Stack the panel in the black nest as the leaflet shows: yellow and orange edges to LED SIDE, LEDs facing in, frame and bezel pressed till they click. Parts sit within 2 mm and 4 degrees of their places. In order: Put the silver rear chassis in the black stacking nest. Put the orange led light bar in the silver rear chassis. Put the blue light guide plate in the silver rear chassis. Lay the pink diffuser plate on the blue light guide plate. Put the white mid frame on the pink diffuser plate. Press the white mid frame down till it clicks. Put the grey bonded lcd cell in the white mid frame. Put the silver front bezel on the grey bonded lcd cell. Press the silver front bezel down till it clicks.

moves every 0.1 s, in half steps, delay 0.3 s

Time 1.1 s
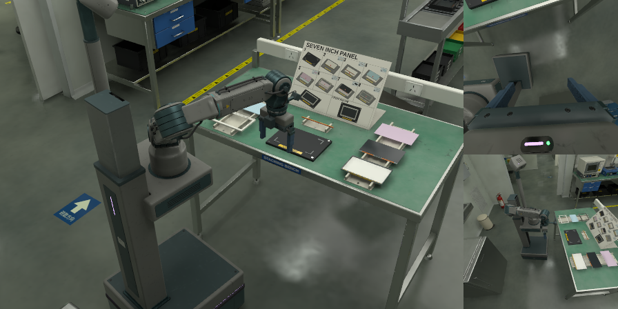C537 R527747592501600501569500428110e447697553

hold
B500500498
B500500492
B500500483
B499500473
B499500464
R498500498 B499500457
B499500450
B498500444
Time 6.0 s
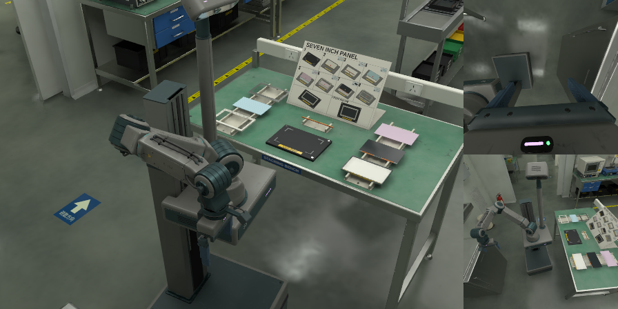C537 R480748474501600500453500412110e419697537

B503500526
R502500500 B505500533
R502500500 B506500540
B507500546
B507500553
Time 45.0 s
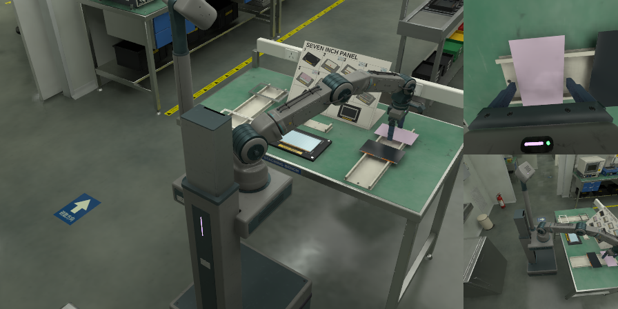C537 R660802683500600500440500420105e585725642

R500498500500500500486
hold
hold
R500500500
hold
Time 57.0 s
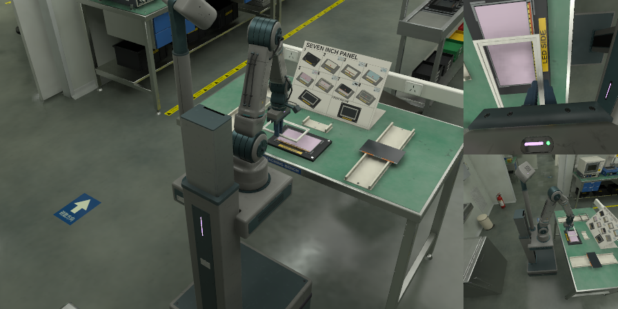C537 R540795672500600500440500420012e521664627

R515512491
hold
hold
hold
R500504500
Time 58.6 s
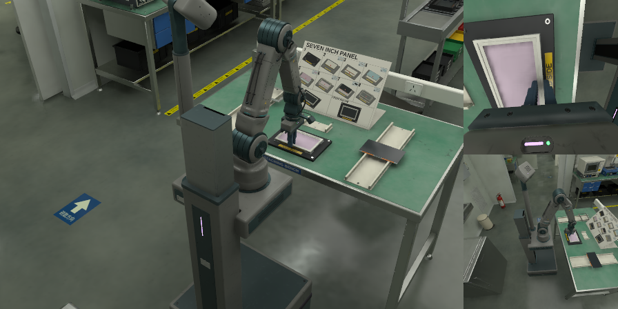C537 R549802667500600500440500420012e527666631

R518480518500500500540
R533486531500500500532
R541498536
R537504534
R524510523
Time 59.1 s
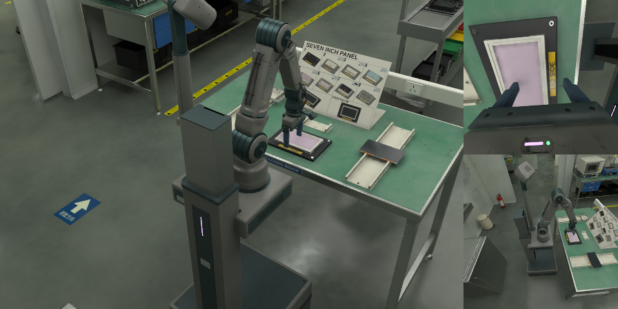C537 R552798671500600500440500420099e526666630

R511514511
R504518504
R500520500
R500518500
R500520500
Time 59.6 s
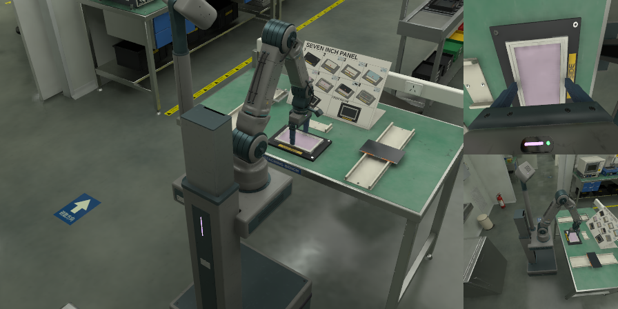C537 R558800676500600500440500420099e531669635

R500522500
R498524498
hold
hold
R498510498
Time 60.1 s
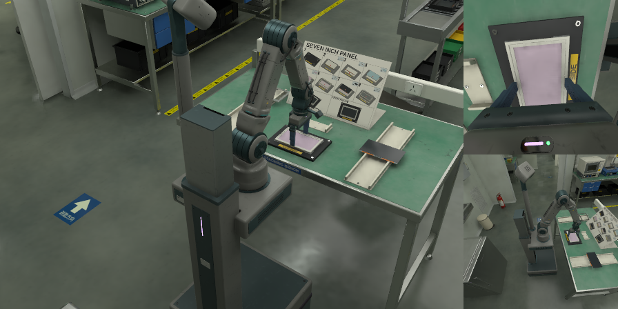C537 R558801676501600501440501420098e532669636

R498496500
R498484500
R500472500
R500470498
R500472500
R500480500
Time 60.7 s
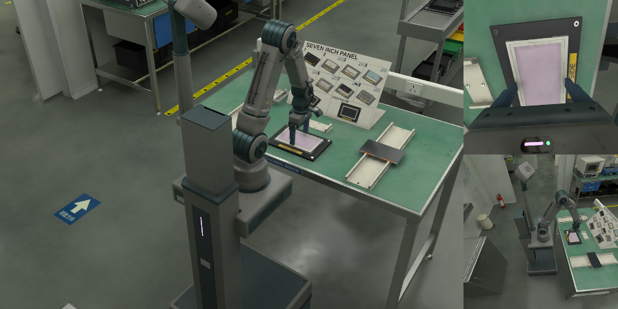C537 R557798676500600500440500420099e530668633

R500486500
R500494500
hold
hold
R513502495500500500509
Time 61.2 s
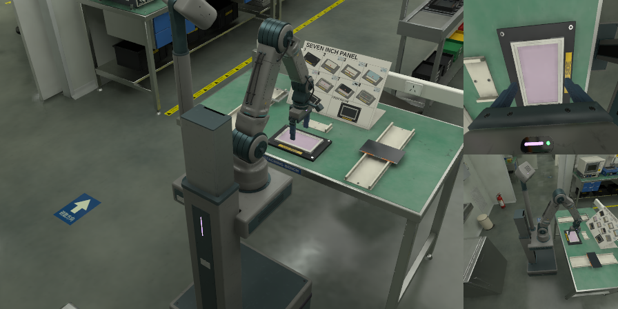C537 R557793676500600500440500420099e527666630

R529502491
R548502485
R564502480
R581502474
R594502469
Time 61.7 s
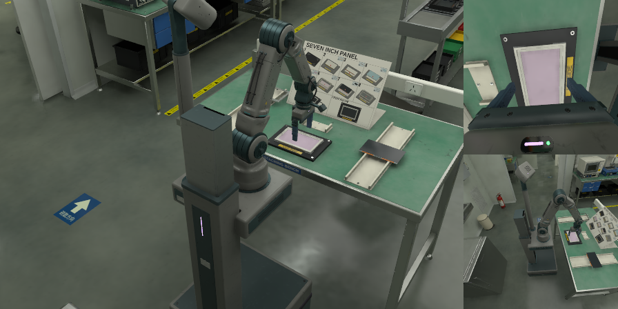C537 R563794675500600500440500420108e530667630

R600502466
R600502466e556522487
R600502468
R600500468
R598500468
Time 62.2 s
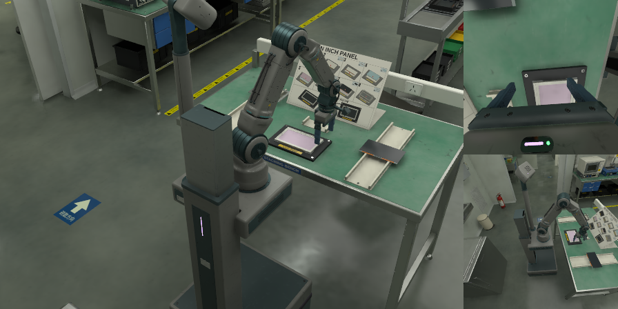C537 R587794667500600500440500420108e542671629

R598502468
R600504468
R600506470
R596508469
R589510471500500500500
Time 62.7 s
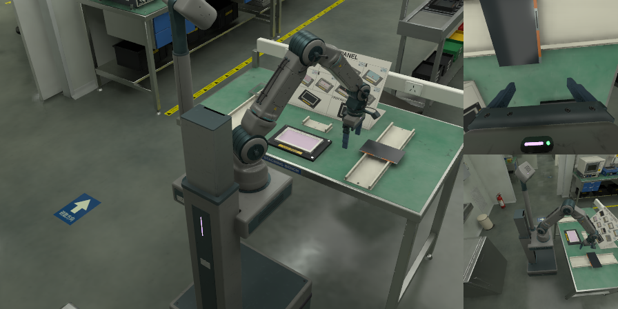C537 R614794660500600500440500420108e556679627

R573512477
R554512483
R533510489
R519508494
hold
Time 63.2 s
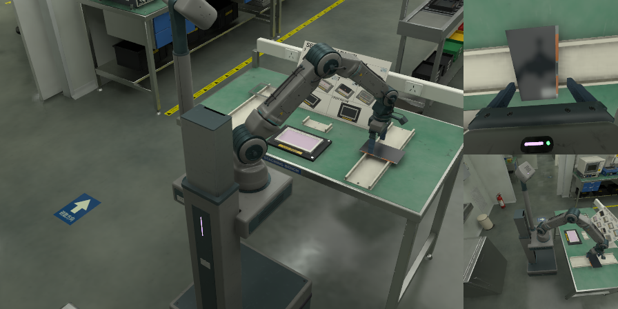C537 R636797653499600500440500420108e569689625

hold
hold
hold
R500508500
R500516500
R500518500
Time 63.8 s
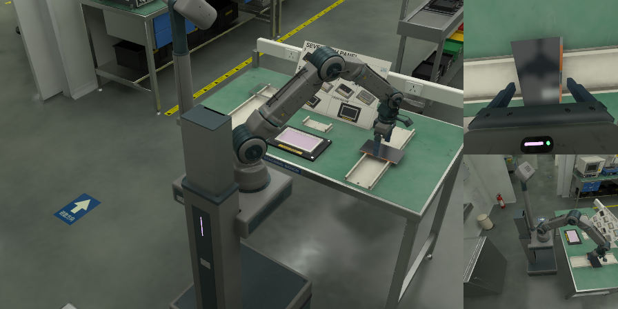C537 R638798653500600500440500420108e570691625

R500514500
R500508500
R500506500
hold
hold
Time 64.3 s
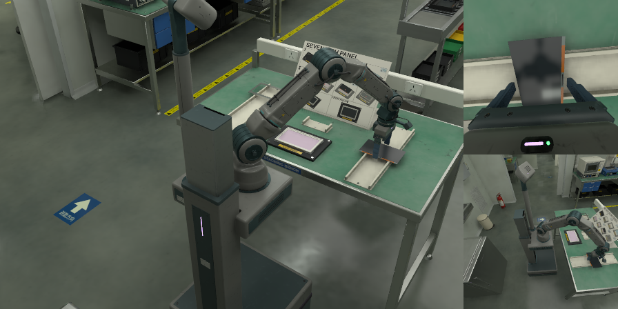C537 R638801653500600500440500420108e572693626

hold
R500500500500500500487
hold
hold
hold
hold
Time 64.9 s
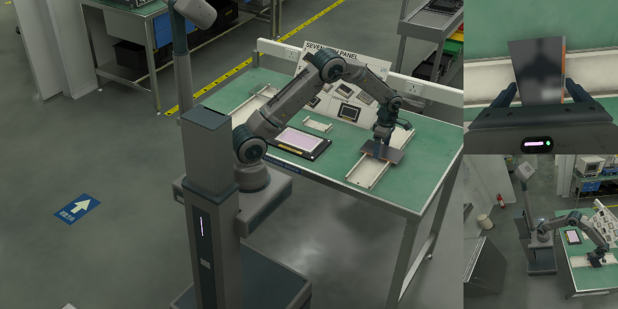C537 R638802653500600500440500420096e572693626

hold
R490490503500500500497
R477480508
R456472514
R440470520e458458498
R419472526
R404476531
R398482534
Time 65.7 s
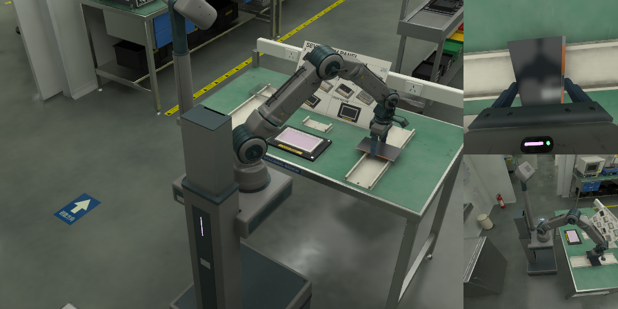C537 R632798655500600500440500420096e566686626

R398486534
R398490534
R396492534
R394496534
R396500534
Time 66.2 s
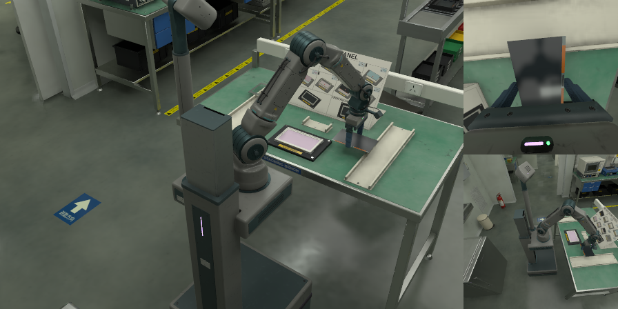C537 R606793662500600500440500420096e549675628

R396504536
R398506534
R402510532
R408516531e473494509
R425520525
